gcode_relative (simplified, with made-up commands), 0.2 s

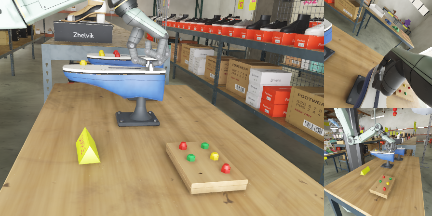R 213 531 159, -1 -1 -100, 49 87 -1, 2, tips 23 40 128, 24 71 131, 8 52 80, -13 49 71. Base. Camera 932 65 297, -77 56 -29, 57 82 6

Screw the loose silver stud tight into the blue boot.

G91 G1 X0.2 Y-0.7 Z0.1 A0.1 B-0.3 C-14.8 S0.0
M100 (middle) 0.0 0.0 -3.2
M100 (ring) 0.0 0.7 -1.5
